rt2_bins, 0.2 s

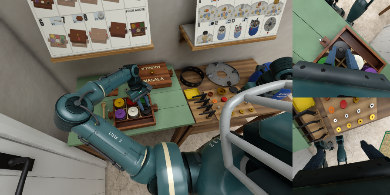R 320 -201 153, 0 0 -100, 0 -100 0, 110. L 372 269 81, -35 -25 -90, -59 80 1, 28. Base. Camera 33 263 686, 54 -1 -84, -6 -100 -3

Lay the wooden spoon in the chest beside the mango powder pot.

0 128 128 128 128 128 128 0 128 151 142 133 121 121 189 128 128 128
